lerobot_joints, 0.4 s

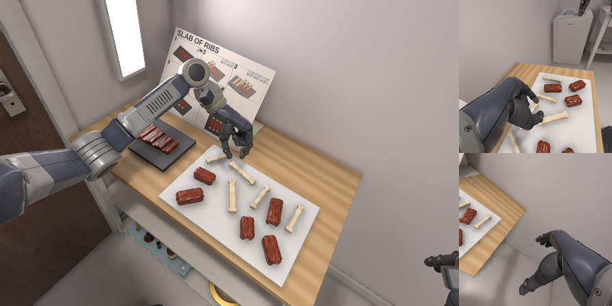R joints 76 71 -48 105 68 -99 12, 445 -390 261, 0 0 -100, 100 0 0, 96, tips 15 -12 123, 21 106 124, 4 106 125, -13 107 122, -28 104 102. L joints 17 59 -33 63 71 -90 -17, 568 55 161, -33 -31 -89, -64 77 -3, 9, tips 16 -29 123, 16 -62 124, 6 -44 73, -10 -40 65, -21 -39 59. Torso joints 528. Base. Camera 155 -128 669, 59 29 -75, 56 -82 12
{"right_j1.pos": 76.1, "right_j2.pos": 70.6, "right_j3.pos": -47.5, "right_j4.pos": 105.4, "right_j5.pos": 67.8, "right_j6.pos": -98.6, "right_j7.pos": 12.0, "right_grip.pos": 100, "right_thumb_x.pos": 14.9, "right_thumb_y.pos": -12.0, "right_thumb_z.pos": 123.1, "right_index_x.pos": 21.1, "right_index_y.pos": 105.6, "right_index_z.pos": 124.2, "right_middle_x.pos": 4.0, "right_middle_y.pos": 106.3, "right_middle_z.pos": 125.3, "right_ring_x.pos": -12.5, "right_ring_y.pos": 106.7, "right_ring_z.pos": 121.6, "right_little_x.pos": -28.1, "right_little_y.pos": 104.4, "right_little_z.pos": 102.2, "left_j1.pos": 17.1, "left_j2.pos": 59.0, "left_j3.pos": -32.9, "left_j4.pos": 63.0, "left_j5.pos": 71.3, "left_j6.pos": -90.3, "left_j7.pos": -17.4, "left_grip.pos": 10, "left_thumb_x.pos": 15.5, "left_thumb_y.pos": -28.7, "left_thumb_z.pos": 123.2, "left_index_x.pos": 16.1, "left_index_y.pos": -62.1, "left_index_z.pos": 123.7, "left_middle_x.pos": 6.4, "left_middle_y.pos": -43.5, "left_middle_z.pos": 72.5, "left_ring_x.pos": -9.9, "left_ring_y.pos": -40.4, "left_ring_z.pos": 64.9, "left_little_x.pos": -21.0, "left_little_y.pos": -39.3, "left_little_z.pos": 59.0, "t1.pos": 528.1, "forward.pos": 0.0, "left.pos": 0.0, "turn_left.pos": 0.0}

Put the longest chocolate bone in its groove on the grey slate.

{"right_j1.pos": 76.1, "right_j2.pos": 70.7, "right_j3.pos": -47.5, "right_j4.pos": 105.3, "right_j5.pos": 67.8, "right_j6.pos": -98.6, "right_j7.pos": 12.0, "right_grip.pos": 100, "right_thumb_x.pos": 14.9, "right_thumb_y.pos": -12.0, "right_thumb_z.pos": 123.1, "right_index_x.pos": 21.1, "right_index_y.pos": 105.6, "right_index_z.pos": 124.3, "right_middle_x.pos": 3.9, "right_middle_y.pos": 106.3, "right_middle_z.pos": 125.3, "right_ring_x.pos": -12.6, "right_ring_y.pos": 106.7, "right_ring_z.pos": 121.6, "right_little_x.pos": -28.1, "right_little_y.pos": 104.3, "right_little_z.pos": 102.2, "left_j1.pos": 15.3, "left_j2.pos": 52.7, "left_j3.pos": -35.3, "left_j4.pos": 55.6, "left_j5.pos": 70.1, "left_j6.pos": -83.8, "left_j7.pos": -31.9, "left_grip.pos": 19, "left_thumb_x.pos": 15.3, "left_thumb_y.pos": -23.6, "left_thumb_z.pos": 124.2, "left_index_x.pos": 14.6, "left_index_y.pos": -70.7, "left_index_z.pos": 125.0, "left_middle_x.pos": 6.6, "left_middle_y.pos": -43.5, "left_middle_z.pos": 74.7, "left_ring_x.pos": -9.9, "left_ring_y.pos": -40.4, "left_ring_z.pos": 65.9, "left_little_x.pos": -21.0, "left_little_y.pos": -39.3, "left_little_z.pos": 60.0, "t1.pos": 527.8, "forward.pos": 0.0, "left.pos": 0.2, "turn_left.pos": 0.0}
